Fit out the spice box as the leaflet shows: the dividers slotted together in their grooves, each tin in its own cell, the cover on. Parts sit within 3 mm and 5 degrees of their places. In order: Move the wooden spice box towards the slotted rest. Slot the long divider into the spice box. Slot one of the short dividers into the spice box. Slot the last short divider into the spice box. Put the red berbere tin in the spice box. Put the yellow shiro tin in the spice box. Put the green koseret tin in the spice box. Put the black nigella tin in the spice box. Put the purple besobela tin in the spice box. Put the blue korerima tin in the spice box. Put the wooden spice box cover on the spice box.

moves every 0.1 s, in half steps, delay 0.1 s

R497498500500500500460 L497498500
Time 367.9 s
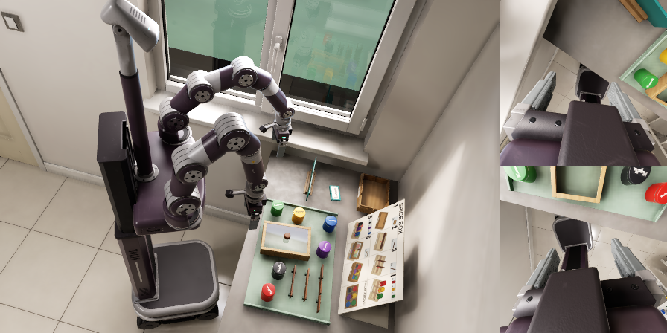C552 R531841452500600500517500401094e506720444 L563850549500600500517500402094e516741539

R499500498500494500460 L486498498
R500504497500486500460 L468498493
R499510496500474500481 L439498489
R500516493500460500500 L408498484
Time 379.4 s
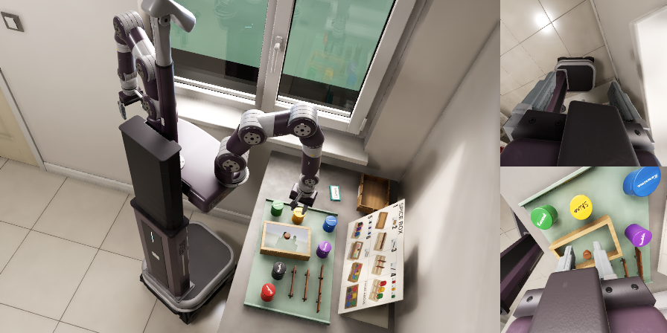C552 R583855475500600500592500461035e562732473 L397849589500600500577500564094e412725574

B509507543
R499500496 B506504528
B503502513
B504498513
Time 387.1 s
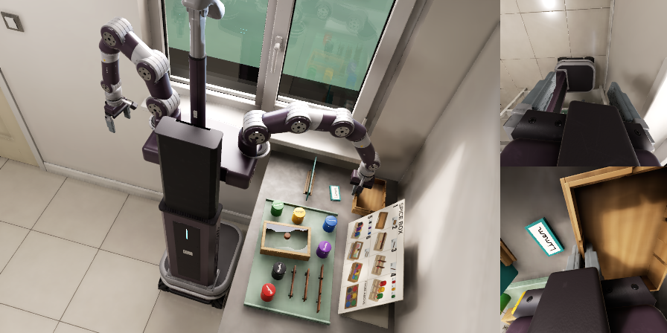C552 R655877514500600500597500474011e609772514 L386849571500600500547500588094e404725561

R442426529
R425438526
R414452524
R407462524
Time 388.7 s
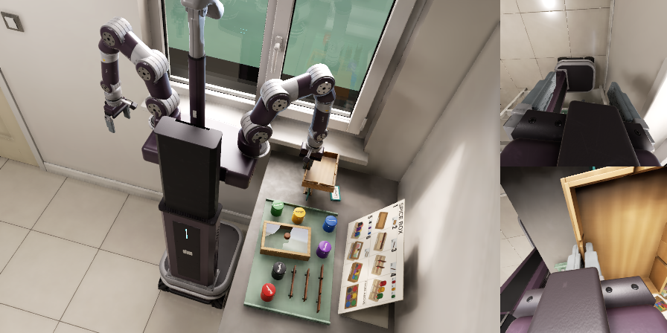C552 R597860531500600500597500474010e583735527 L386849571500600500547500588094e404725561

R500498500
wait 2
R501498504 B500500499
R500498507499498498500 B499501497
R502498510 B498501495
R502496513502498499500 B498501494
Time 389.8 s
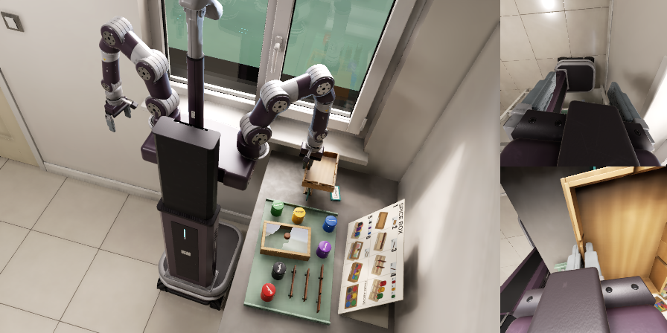C552 R597860532500600500597500474010e582735527 L386849572500600500549500587094e404725562

R503498529502494499500 B495502486
R505498531502494499500 B495503485
R504498534500494500500 B495503484
R504496537499494498500 B494503483
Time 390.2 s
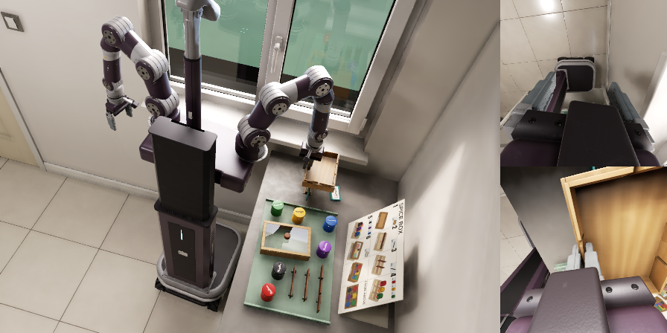C552 R597860532500600500597500474010e581736526 L387849574500600500553500585094e405725564

R504496541500492497500 B493504481
R505498543502492499500 B493504480
R505498543502492499500 B493504479
R505498545502492499500 B493504479
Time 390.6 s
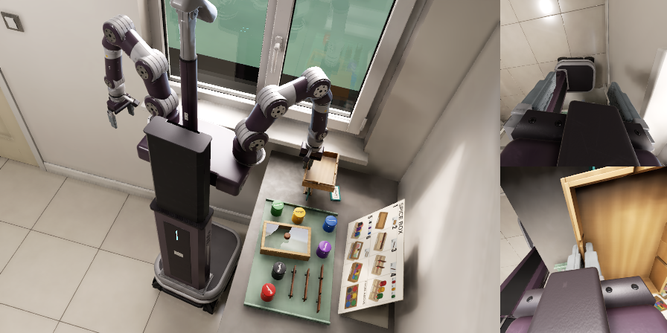C552 R597860532500600499597500474010e578737525 L388849577500600500557500582094e405725566

R506498547502490499500 B493504478
R507498549500490500500 B493504477
R506498550500490500500 B492504476
R506498550500490497500 B492504476
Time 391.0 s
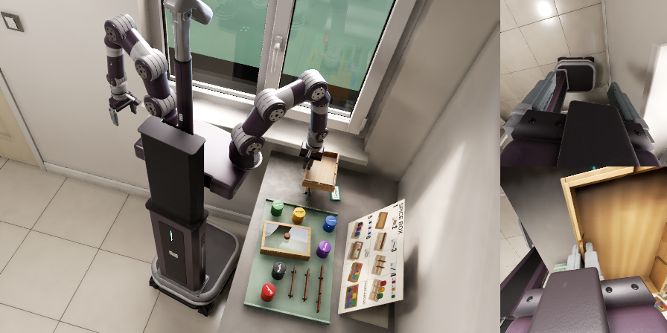C552 R597860532500600500597500474010e576738522 L390849581500600500563500578094e406725569

R506498550500490497500 B492505476
R508496553502492499500 B491505475
R506496554502490499500 B491505475
R505498553502490499500 B492504475
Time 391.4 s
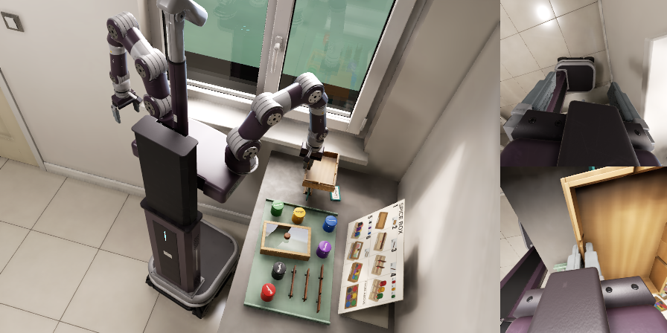C552 R598860532500600499597500474010e572740520 L392849585500600500568500573094e407725571

R505498553502490499500 B492504475
R507498551500490500500 B491505475
R507498551500490500500 B491505475
R505496553500490497500 B492505475
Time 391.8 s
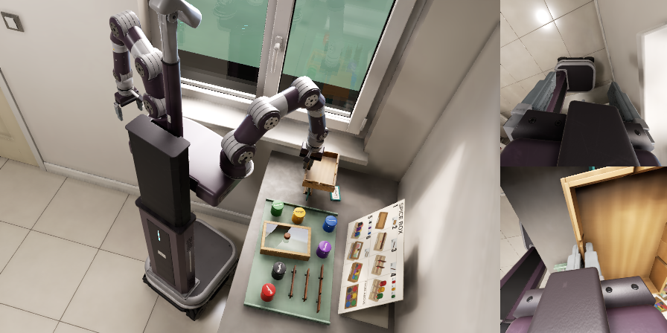C552 R598860532499600500597500474010e569742517 L395849589500600500573500568094e409725574

R506496550500492497500 B492504476
R507498549502492499500 B492504477
R506498547502490499500 B492504477
R505498545502490499500 B493504478
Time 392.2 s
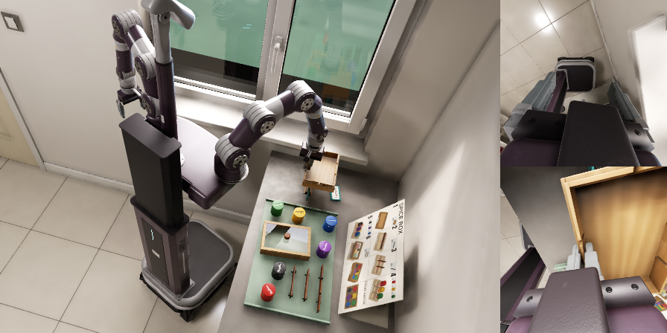C552 R598860532500600500597500474010e566744514 L397849592500600500578500563094e411725576

R504498544500492497500 B493504479
R505498543499492498500 B493504480
R504498541500492500500 B493504480
R504496537502494499500 B494503481
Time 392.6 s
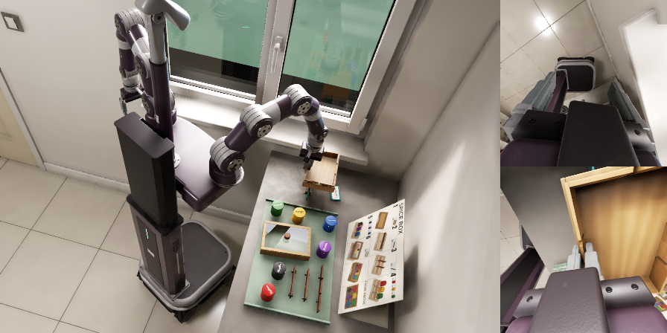C552 R597860532500600499597500474010e563747512 L400849595500600500582500557094e412725578

R504496534500494497500 B495503483
R506496533500494497500 B495503484
R503498529502494499500 B495503485
R503498525502494499500 B495502487
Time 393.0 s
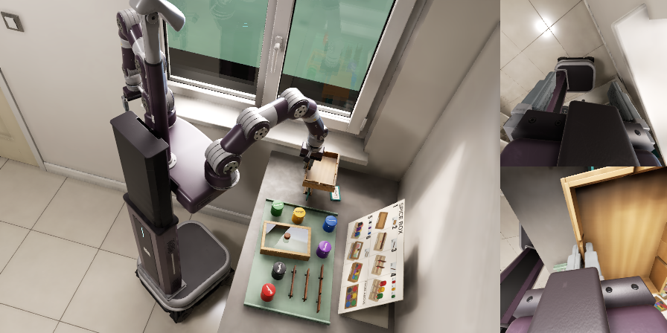C552 R598860532500600499597500474010e560749510 L402849597500600500585500553094e413725580

R503496522 B496502489
R504496519499496498500 B496502490
R503498518 B497502491
R501498516502496499500 B498501492
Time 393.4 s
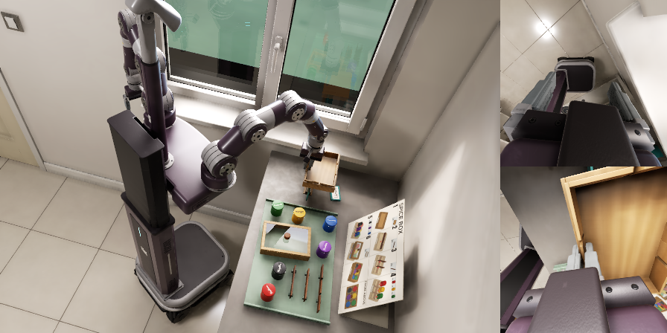C552 R598860532500600500597500474010e558751509 L404849598500600500587500550094e414725581

R501498512 B498501494
R502498506 B498501496
R500496503499500498500 B499501497
hold
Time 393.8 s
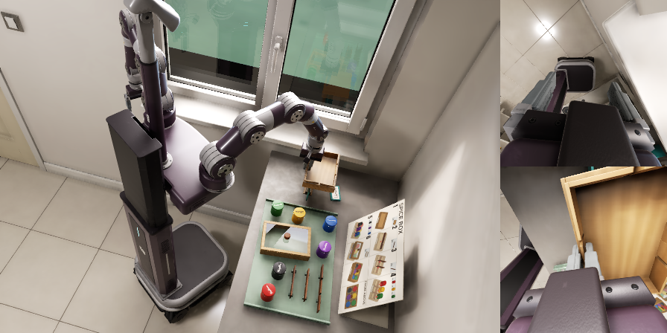C552 R598860532500600500597500474010e557752508 L405849599500600500588500548094e415725581

hold
hold
hold
hold
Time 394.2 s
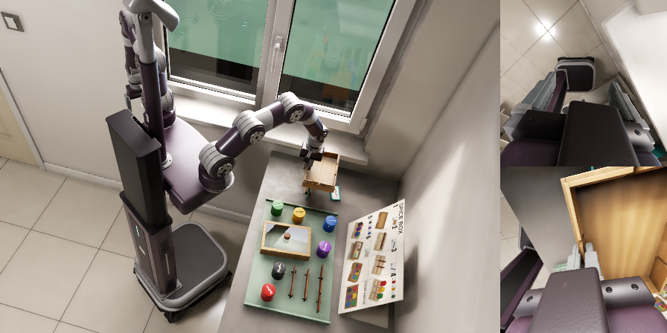C552 R598860532500600500596500474010e557752508 L405849599500600500588500548094e415725581

R482496503500500500500
R464496508501500502500
R440496513501500502500
R421496516501500502500
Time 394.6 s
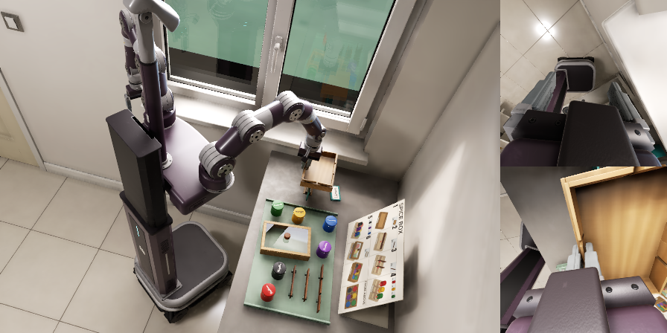C552 R594860533500600500596500474010e556751509 L405849599500600500588500548094e415725581

R411496519501500502500
R409498520501500504500
R412504520
R419514517502498503500
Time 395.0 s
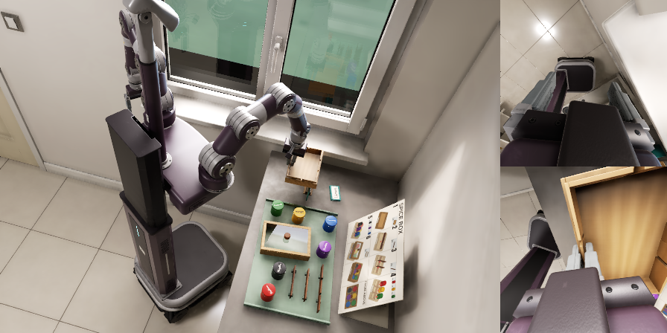C552 R576860537498600501596502474010e548746513 L405849599500600500588500548094e415725581

R438536512502498503500
R460554506501500504500
R481564501501500504500
R493566497
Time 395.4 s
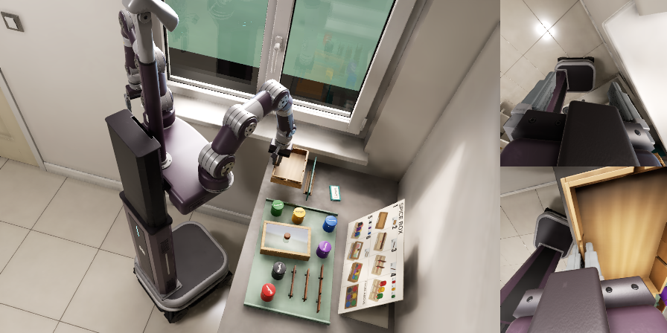C552 R563867541495600501596505474010e544749518 L405849599500600500588500548094e415725581

R499566496503500500500
R500562497
R499552496
R499540496
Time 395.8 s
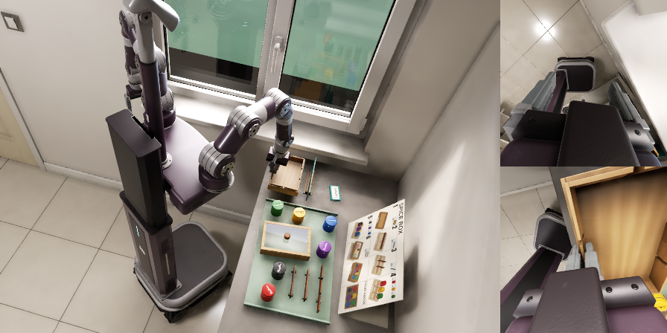C552 R562882541493600502596508475010e548761521 L405849599500600500588500548094e415725581

R500520497
R499504498
R499498498
hold
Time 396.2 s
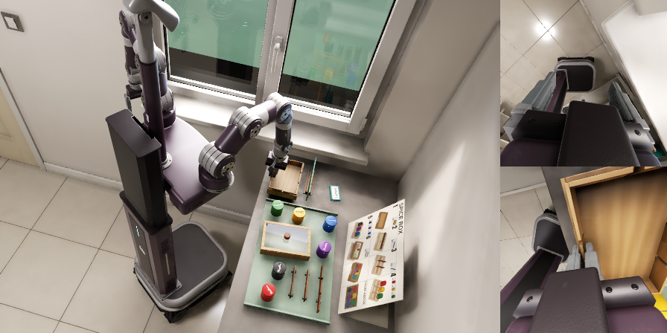C552 R562887541493600503596507474010e549766522 L405849599500600500588500548094e415725581

R500498497
R500500497
R500504497
R500508497
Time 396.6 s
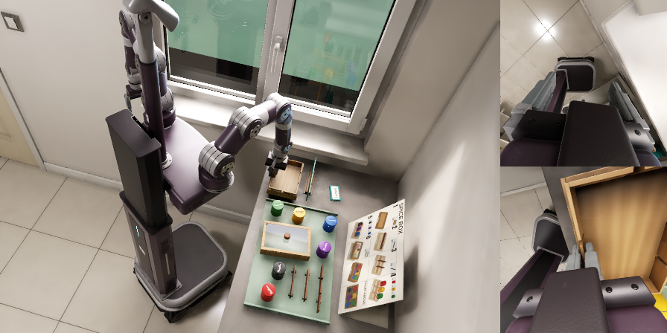C552 R562888541493600503596507474010e549766522 L405849599500600500588500548094e415725581

R500508497
R499508498
R499506498
R499506498
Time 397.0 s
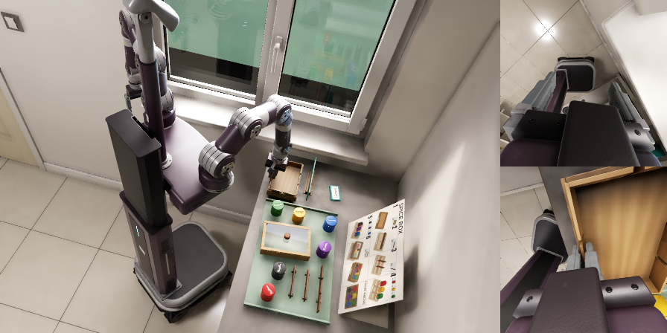C552 R562890541493600503596507475010e549768523 L405849599500600500588500548094e415725581

R499506496
R499504496
R499498498
hold
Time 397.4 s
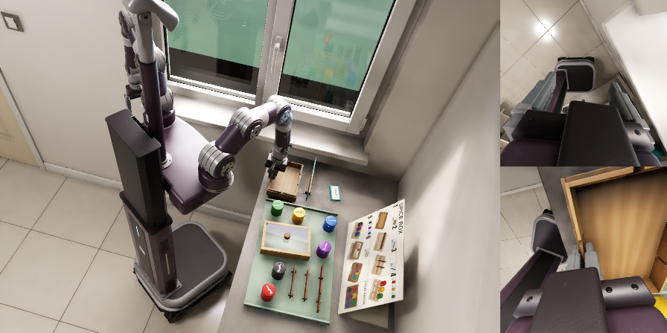C552 R562891541493600502596507474010e549769523 L405849599500600500588500548094e415725582

R500498497
hold
hold
hold
R499498498500500500516
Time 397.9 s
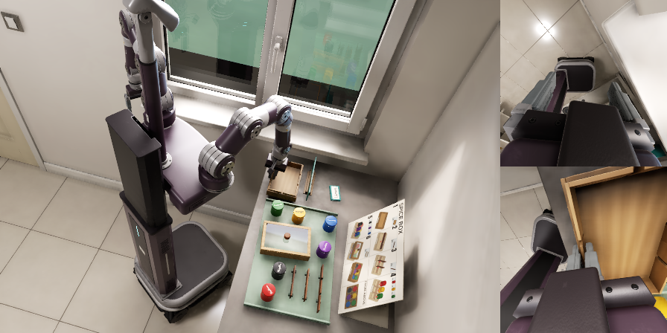C552 R562891541493600503596507474010e549769523 L405849599500600500588500548094e415725581

hold
hold
hold
hold
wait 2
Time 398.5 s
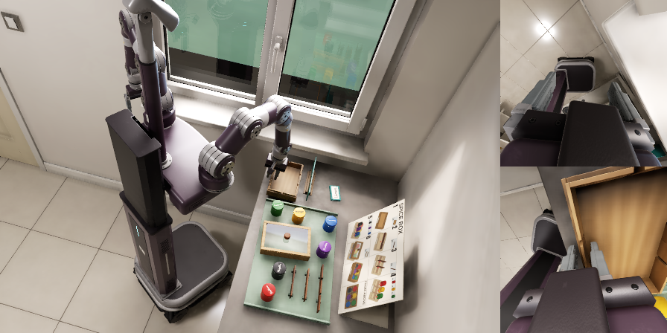C552 R562891541493600502596507474026e549769523 L405849599500600500588500548094e415725581

R499498496
R500500493
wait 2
R499496498
R499480498
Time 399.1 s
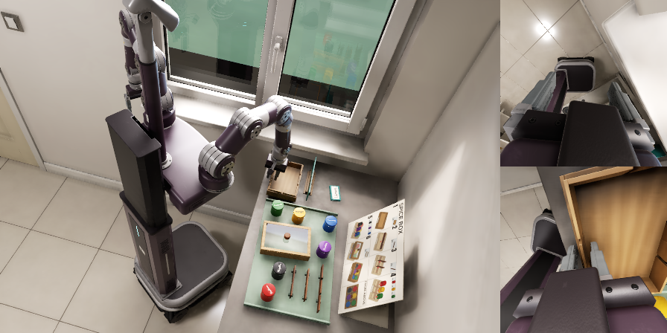C552 R562891541493600502596507474026e550769523 L405849599500600500588500548094e415725581

R500460497
R500432497
R501410492
R508404470500500500500
